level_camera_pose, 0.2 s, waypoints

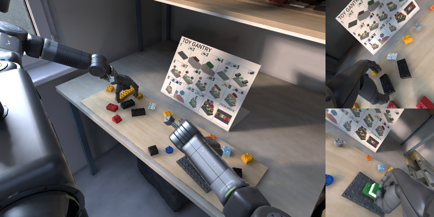R 139 639 501, 0 100 0, 81 0 59, 0, tips 17 35 106, 19 56 107, 6 43 74, -10 40 66, -22 40 59. L -169 647 877, 0 100 0, -83 0 -56, 71, tips 15 -4 124, 24 -90 125, 7 -90 125, -10 -40 66, -22 -39 59. Base. Camera 705, 0 63 78, 100 0 0
R535660375500600500581500559000t500500500i500500500m500500500r500500500l500500500 L458662469500600500417500444071t500500500i500500500m500500500r500500500l500500500 B500500500

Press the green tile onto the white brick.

R535661375500600500581500559000t501503498i501497498m500500499r500500499l500500499
